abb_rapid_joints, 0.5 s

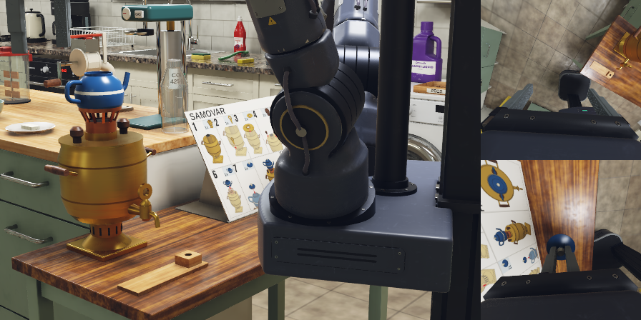R joints 80 27 15 100 -24 37 64, 210 -595 887, 0 0 -100, -91 40 0, 16. L joints -9 16 1 77 -20 90 10, 461 242 1214, 0 0 -100, 0 -100 0, 110. Torso joints 577. Base. Camera -104 1183 1289, 26 -94 -23, -96 -27 0
T_ROB_R: MoveAbsJ [79.8,27.3,15.0,99.7,-24.1,37.2,63.6], vmax, fine, tool0;
T_ROB_R: g_MoveTo 16.3;
T_ROB_L: MoveAbsJ [-9.0,16.1,0.7,77.5,-20.0,90.0,10.3], vmax, fine, tool0;
T_ROB_L: g_MoveTo 110.0;
Set_torso [577.2];
Set_base [0.0,0.0,0.0];

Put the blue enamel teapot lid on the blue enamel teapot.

T_ROB_R: MoveAbsJ [66.3,12.0,17.4,108.6,-22.6,46.6,77.8], vmax, fine, tool0;
T_ROB_R: g_MoveTo 0.0;
T_ROB_L: MoveAbsJ [-9.0,16.0,0.7,77.5,-19.9,90.0,10.3], vmax, fine, tool0;
